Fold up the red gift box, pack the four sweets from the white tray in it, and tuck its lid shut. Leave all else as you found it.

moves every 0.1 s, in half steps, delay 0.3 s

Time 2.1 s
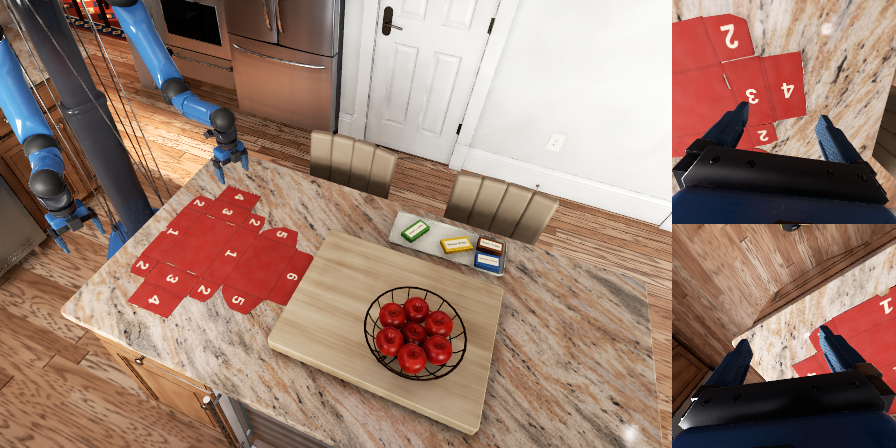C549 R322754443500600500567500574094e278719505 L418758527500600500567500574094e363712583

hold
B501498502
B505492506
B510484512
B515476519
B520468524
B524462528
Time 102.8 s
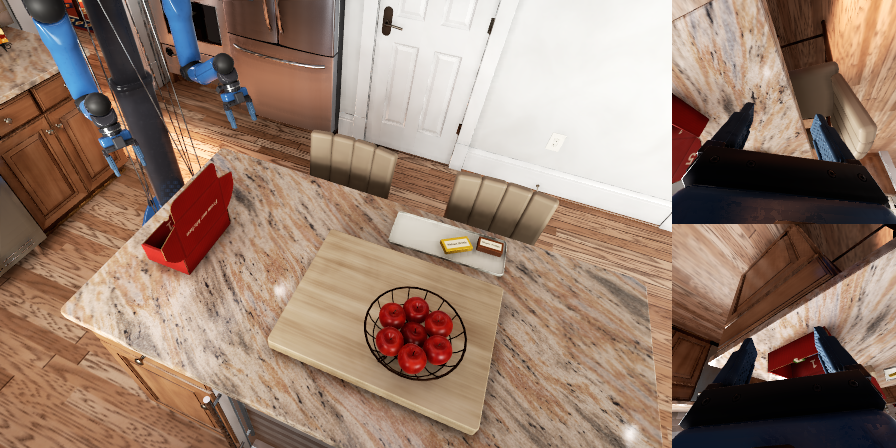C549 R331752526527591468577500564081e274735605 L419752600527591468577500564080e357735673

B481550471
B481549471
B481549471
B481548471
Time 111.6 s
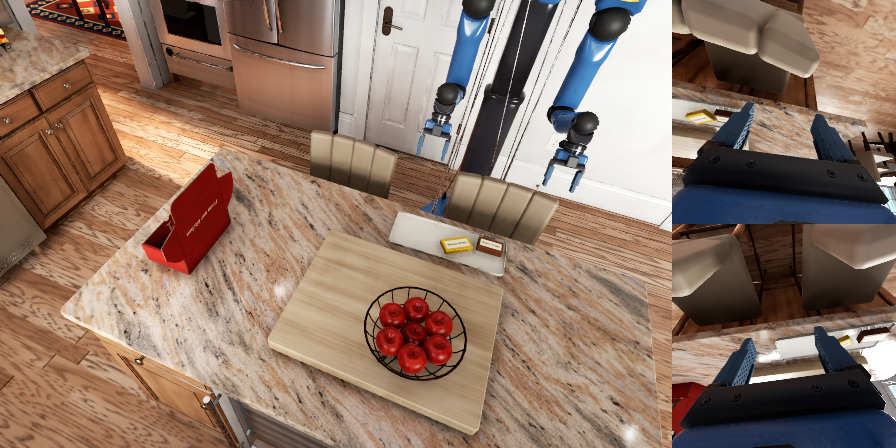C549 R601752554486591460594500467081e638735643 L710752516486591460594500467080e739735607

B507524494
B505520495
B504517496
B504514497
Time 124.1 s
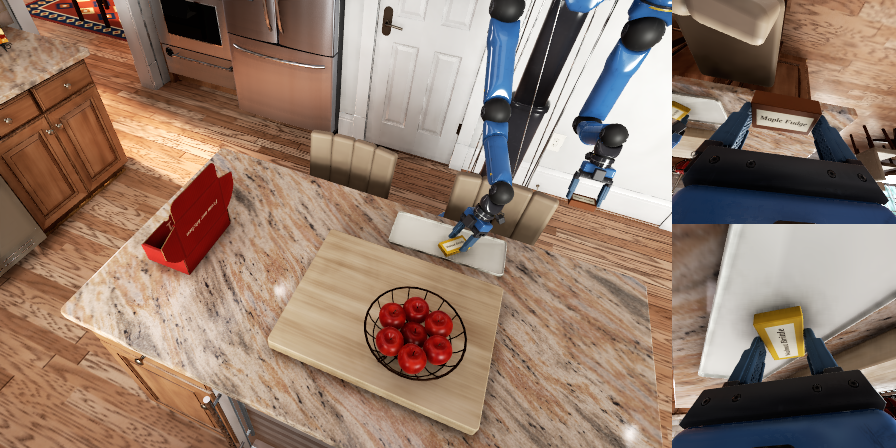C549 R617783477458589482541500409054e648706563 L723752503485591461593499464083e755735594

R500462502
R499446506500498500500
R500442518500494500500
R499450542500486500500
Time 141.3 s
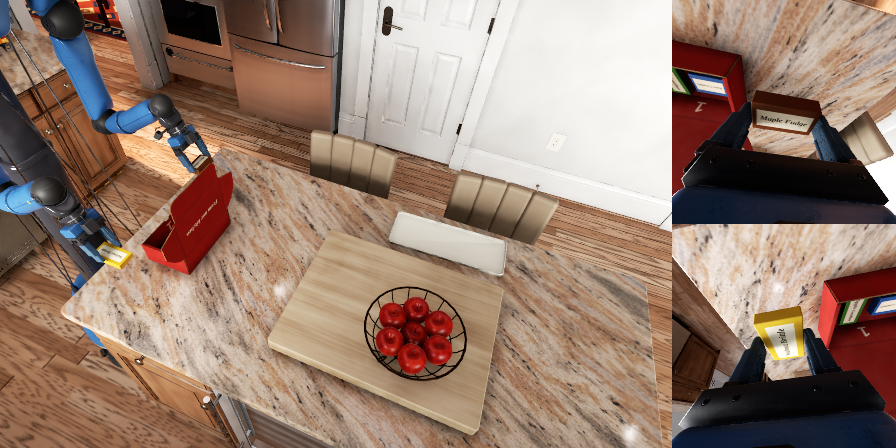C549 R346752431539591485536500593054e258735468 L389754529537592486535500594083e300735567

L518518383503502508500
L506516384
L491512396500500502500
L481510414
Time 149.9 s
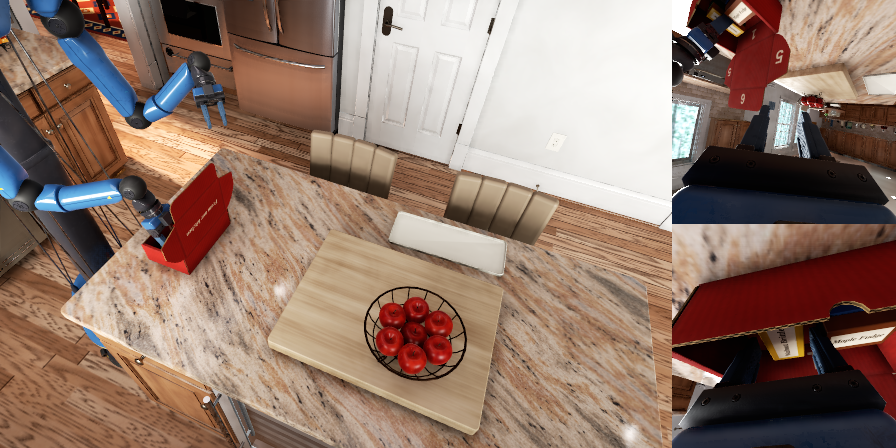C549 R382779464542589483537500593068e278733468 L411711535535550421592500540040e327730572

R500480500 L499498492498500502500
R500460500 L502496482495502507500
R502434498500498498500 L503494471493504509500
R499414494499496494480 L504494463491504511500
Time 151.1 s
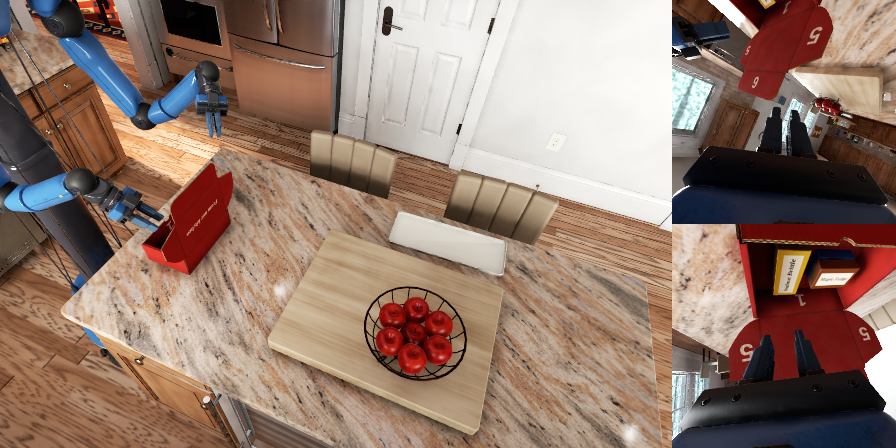C549 R374741453578562506498493600017e255734469 L413707512518540410591528531010e336727566

R565410468540464495500 L513500426490504515500
R581414472547466508500 L513504426493502511500
R589424487544470513500 L510508432
R590444507536476512500 L507510441498500500500
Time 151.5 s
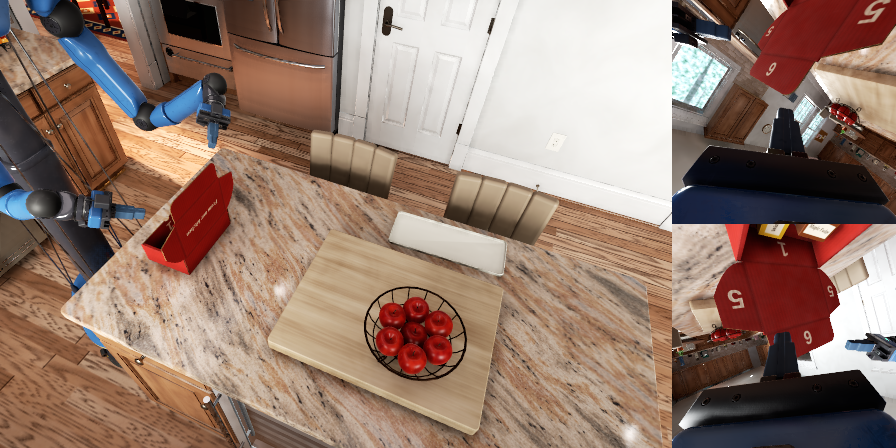C549 R380718444583537542464478591000e273734459 L416705494508530405586547522000e341724561

R584472530523486507500 L504510453498500500500
R575500549508494503500 L504508463
R558512549 L503504473
R541512537 L502504480
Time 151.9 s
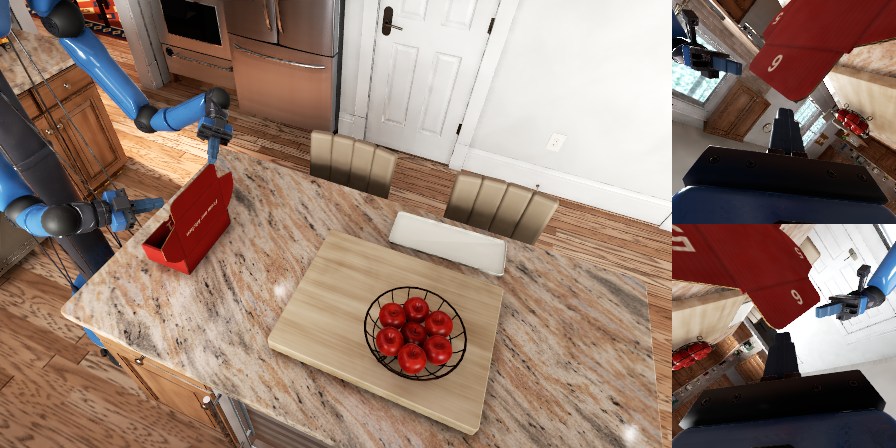C549 R398706443571529564452453574000e297724444 L418707481506529404585549520000e343722556

R521508520 L501502488
R506504503500502500500 L499500494
R500502498
hold
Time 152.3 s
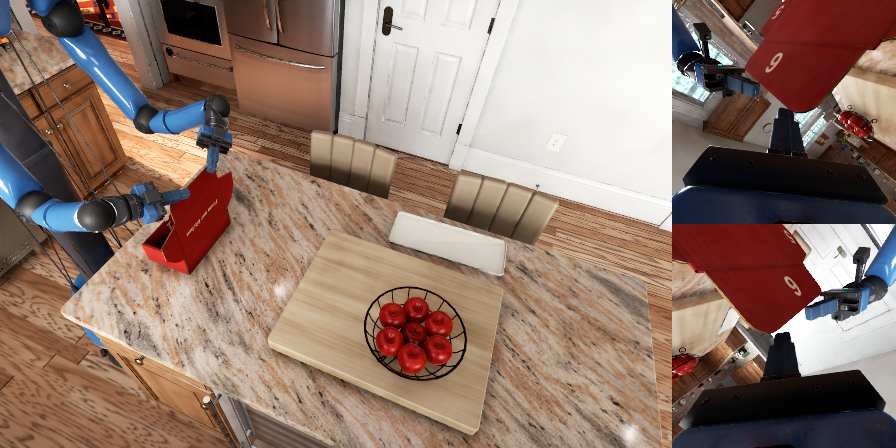C549 R410708453570528566451451572000e303722446 L419709475506528404585549520000e344722553

hold
hold
R500500502
R500500502 L500500502
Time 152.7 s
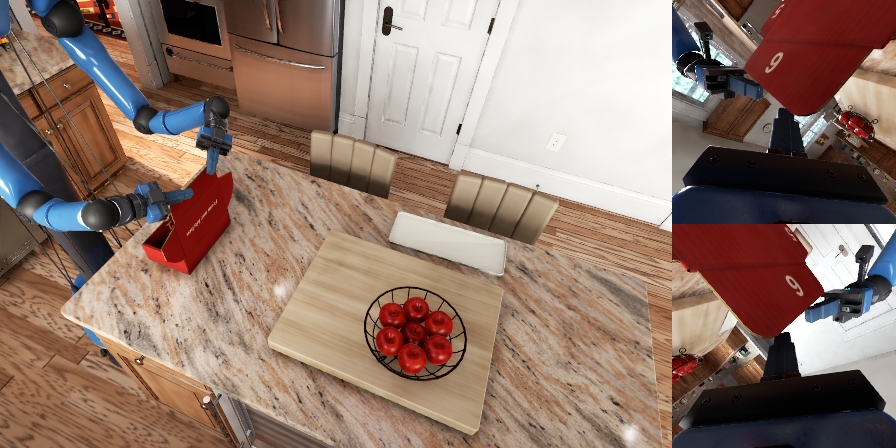C549 R410709452570528566452451573000e302722446 L418709474507528404585549520000e344722553

hold
hold
R486506504500500496500 L489506505500500496500
R475512509497500492500 L475512511497500492500
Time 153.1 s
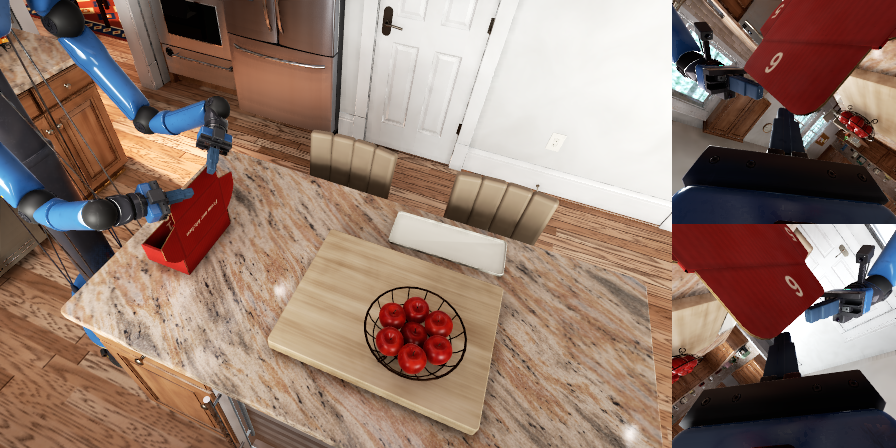C549 R410709453570528566452451573000e302722447 L419709475507528404585549520000e344722553

R467510514494500487500 L467508514494500487500
R462502515492500481500 L462502515492500481500
R456502518488500469500 L456502518488500469500
R452506518485500458500 L452506518485500460500
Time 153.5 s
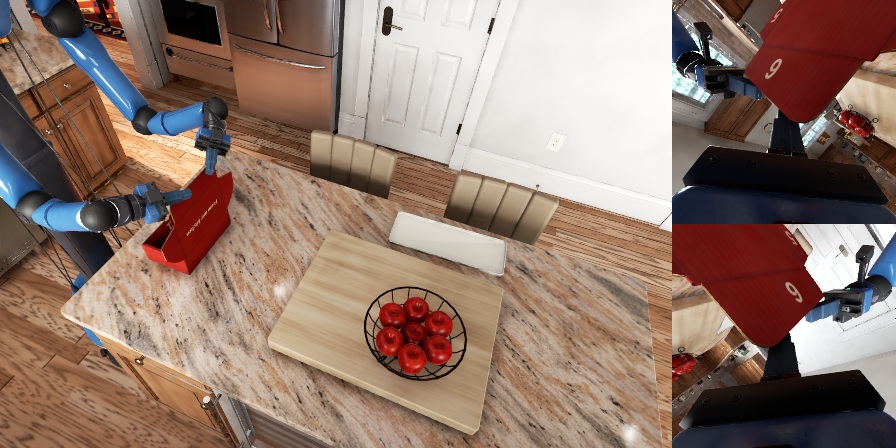C549 R407710454571526565450454573000e297725449 L415711476508527404587546520000e339725555

R456512518482500452500 L456512516482500452500
R462520515480500450500 L461520513480500448500
R469532514480500450500 L469532512480500448500
R475542511480500452500 L475544509482500452500
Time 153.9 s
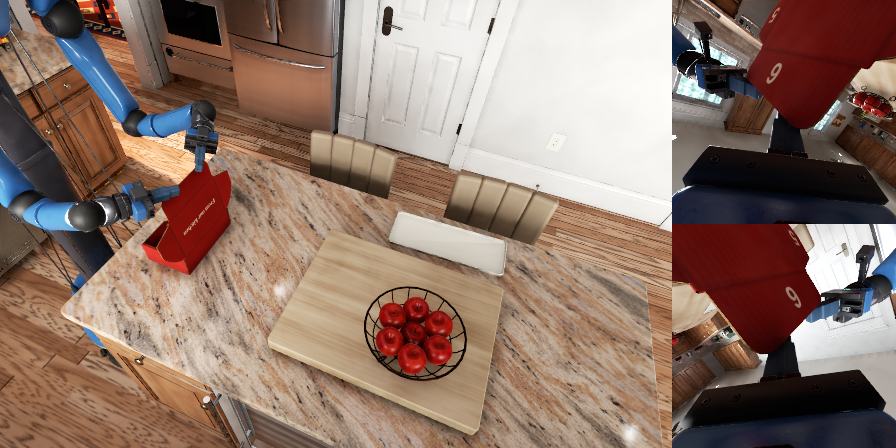C549 R395710458577510563440481577000e283731455 L404710481514511402597519516000e324731560

R483548508482500454500 L481548506482500454500
R485550506485500458500 L484550504483500458500
R489552505488500467500 L488552503486500467500
R492552503491500477500 L492552503491500477500
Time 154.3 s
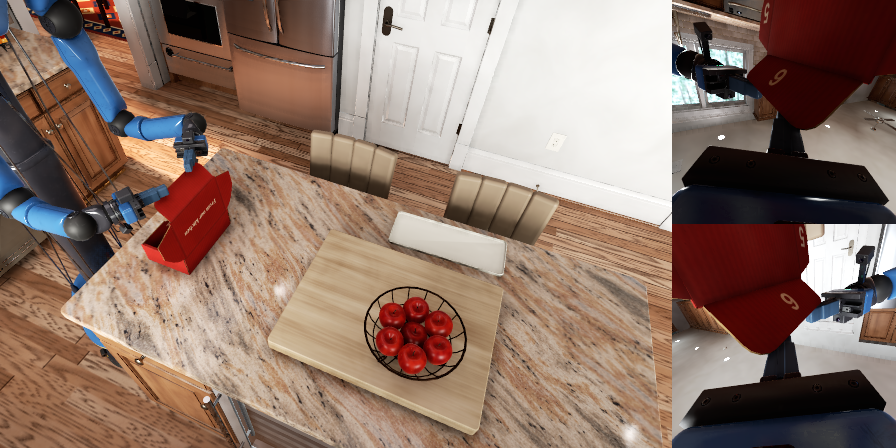C549 R388717461578491563439516578000e273734461 L397717484514491401597484516000e313734564

R500550500494500485500 L500552498494500487500
R510550497497500490500 L507550495497500490500
R517548494497500490500 L517548492497500490500
R521542491495500489500 L521542491497500488500
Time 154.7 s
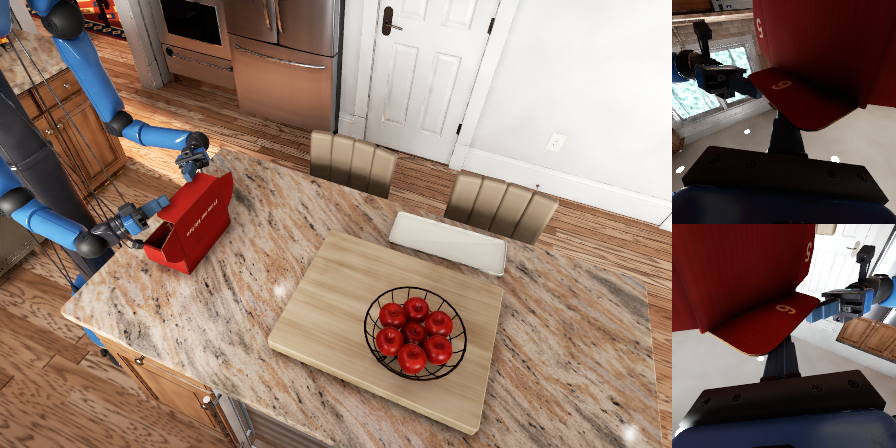C549 R386727462575481563444532576000e272734461 L395727484512481402593468518000e312734564

R513526494 L513526494
R506510497 L506510497500500498500
hold
R496496500 L496496500
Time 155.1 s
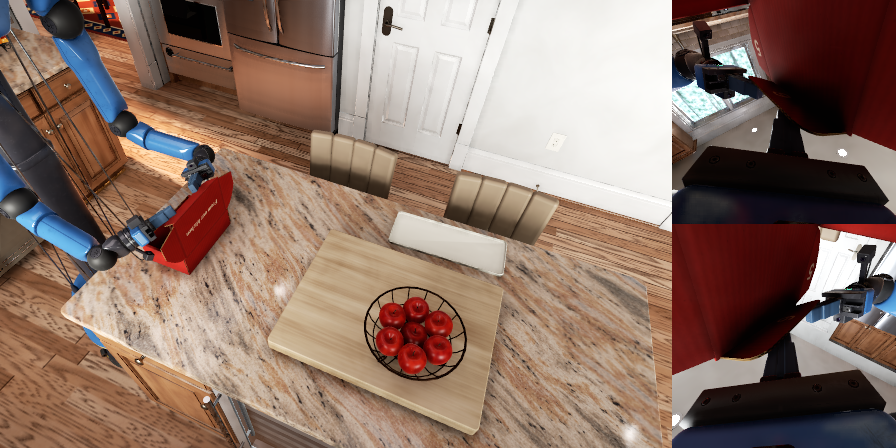C549 R390737461573477564447539575000e277733458 L398737483510478403590461519000e317733562

R490480503503500506500 L490482503503500506500
R484462502503500512500 L487462508505500511500
R480438488506500515500 L493438521506502517500
R478420468508500519500 L505420538506500519500
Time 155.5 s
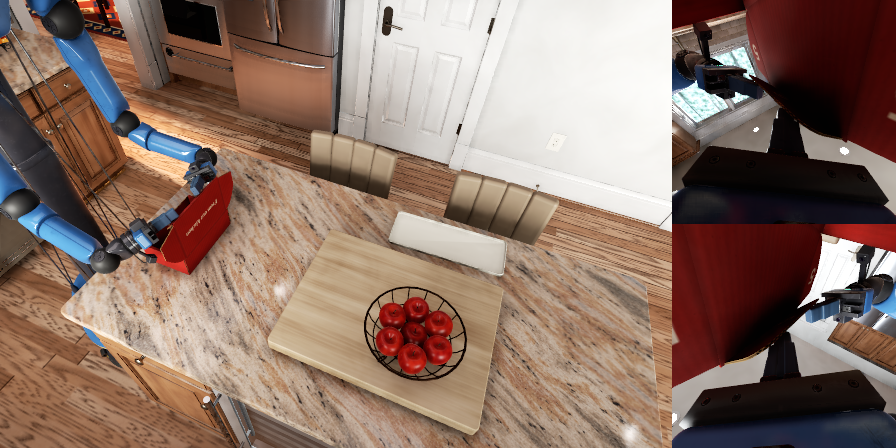C549 R389736461573477564446538575000e276733459 L398736483510477403590461519000e316733563

R477430442506502519500 L524430562508498519500
R478452418506508519517 L542452577510492519517
R489488407506526530500 L556486576517472526500
R500518405505546544535 L565518569524454535535
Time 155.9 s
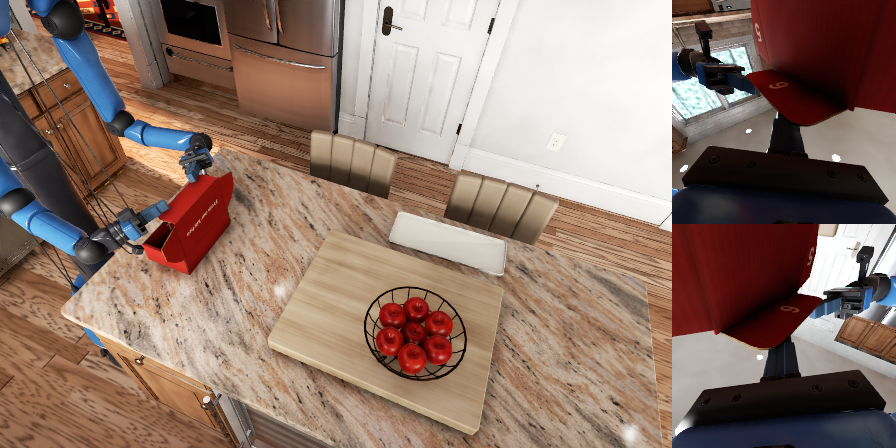C549 R385722456576484563442528577000e272734460 L398722489513484402595472517000e313734565

R505534407504558550500 L566534564529444539500
R505538407504562552540 L564538565533438540540
R505540409504562552500 L566538564533438540527
R509542412504560550518 L568540560531440539519
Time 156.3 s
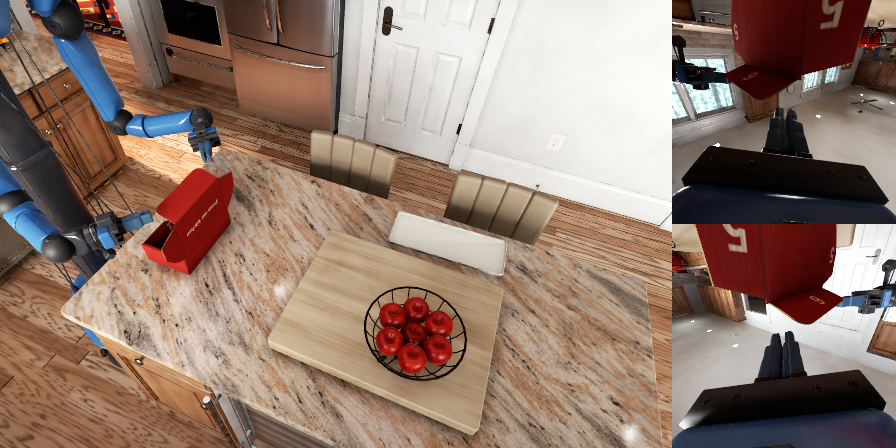C549 R383723433593509536463508593028e268734461 L413723507543509410590492542026e309734567

R521550429503548540500 L563550539524452531500
R532560450501532528500 L558560515517466522500
R533558474500518516500 L542560497512482513500
R527546491 L525546487
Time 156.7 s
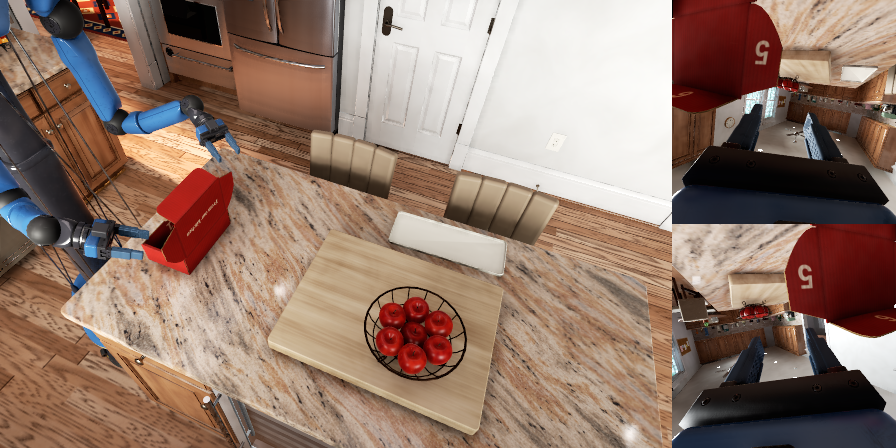C549 R385732414591542497504499600060e271734460 L426731520568542440566501576060e312734566

R514526500 L509524491
hold
L498498500
hold
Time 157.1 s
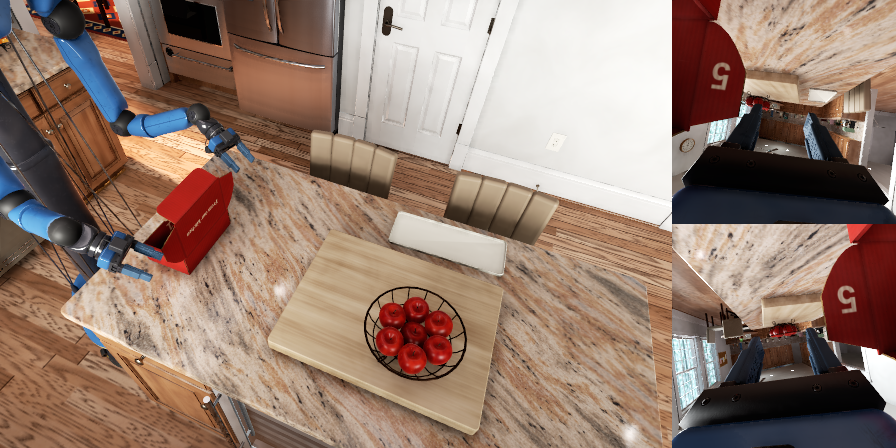C549 R391742410587548490511499599060e275733458 L433742519570549448559500581060e316733564

hold
hold
L502500498
R500500498 L500500496
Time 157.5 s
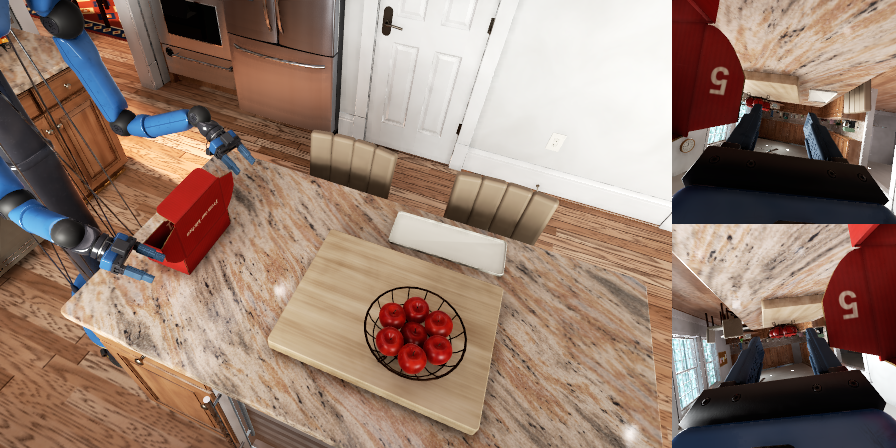C549 R391742411587548490511499599060e275733458 L433741519570549448559500581060e316733564

L500500498
R500498498
hold
hold
